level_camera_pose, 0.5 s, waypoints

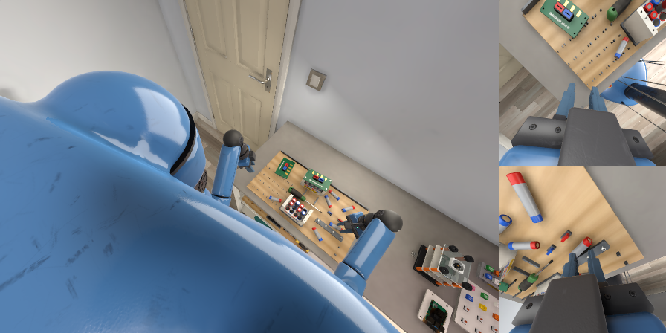R 431 813 123, -21 98 5, 27 11 -96, 22. L 8 717 390, 32 95 -2, -6 0 -100, 30. Base. Camera 874, 0 88 48, 100 0 0
R608703281479598505527511404022 L502679348532595498494500400030 B500500500

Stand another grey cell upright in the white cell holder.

R610703280463590520466507406022
